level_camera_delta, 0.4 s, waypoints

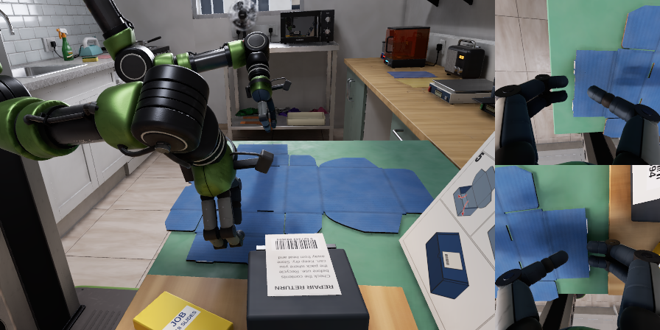R -32 303 463, 20 98 6, -14 9 -99, 25, tips 0 -21 129, 12 21 130, -12 22 130. L 49 304 981, 17 98 -11, -17 -8 -98, 26, tips 0 22 129, 12 -21 131, -12 -21 131. Base. Camera 351, -2 38 92, 100 5 0

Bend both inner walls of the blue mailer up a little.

R501500500500500500501t500500500i500500500m500499500 L502501503500500500499t500500500i500500500m500500500 B500500500
